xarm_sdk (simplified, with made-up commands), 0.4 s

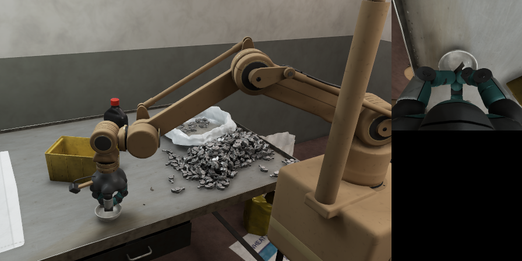R 355 641 49, 0 0 -100, 94 -34 0, 4, tips 0 -14 108, 9 5 110, -11 7 110. Camera -459 860 680, 77 -47 -42, -50 -86 5
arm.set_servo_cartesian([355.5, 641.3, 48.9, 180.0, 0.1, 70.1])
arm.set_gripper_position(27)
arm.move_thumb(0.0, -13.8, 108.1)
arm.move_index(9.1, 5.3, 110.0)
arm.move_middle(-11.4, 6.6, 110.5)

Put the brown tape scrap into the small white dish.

arm.set_servo_cartesian([354.6, 642.9, 32.9, 180.0, 0.0, 70.1])
arm.set_gripper_position(0)
arm.move_thumb(0.0, -13.2, 107.3)
arm.move_index(6.5, 3.5, 107.0)
arm.move_middle(-9.2, 5.9, 108.6)
